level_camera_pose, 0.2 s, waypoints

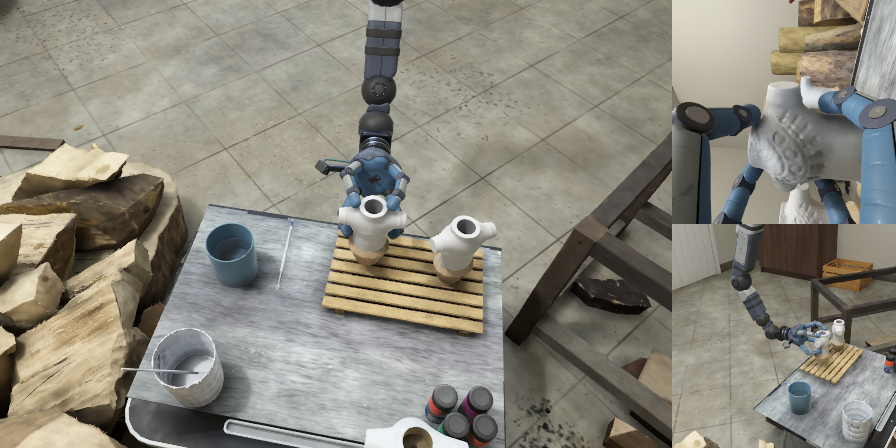R 69 650 510, -8 -13 -99, 70 70 -15, 75, tips 0 -40 145, 53 -1 146, -1 51 146, -40 1 146. Base. Camera 815, 1 80 60, 100 -1 0
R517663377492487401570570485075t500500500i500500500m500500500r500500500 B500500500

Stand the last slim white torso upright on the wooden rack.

R517663378492487401570570485060t501506499i471513493m513473493r510502498
